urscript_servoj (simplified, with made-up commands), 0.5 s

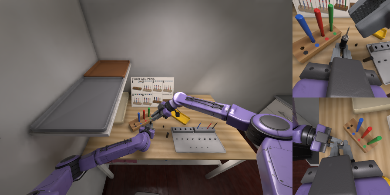R joints 97 32 69 82 -22 -60 -55, 547 -15 963, -10 69 -72, 99 14 0, 16. L joints 35 27 111 108 -32 75 -135, 545 3 871, 84 -21 -50, -24 -97 0, 11. Torso joints 768. Base. Camera 134 5 1493, 76 5 -65, 7 -100 0
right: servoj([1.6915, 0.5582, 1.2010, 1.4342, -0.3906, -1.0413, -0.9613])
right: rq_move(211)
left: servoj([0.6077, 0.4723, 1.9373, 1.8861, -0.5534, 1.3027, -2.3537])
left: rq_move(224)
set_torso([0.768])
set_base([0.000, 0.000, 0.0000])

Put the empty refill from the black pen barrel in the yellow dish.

right: servoj([1.6699, 0.5367, 1.1937, 1.4562, -0.4222, -0.9376, -0.9612])
left: servoj([0.6079, 0.4714, 1.9367, 1.8862, -0.5550, 1.3048, -2.3543])
left: rq_move(254)
set_base([0.000, 0.000, 0.0004])
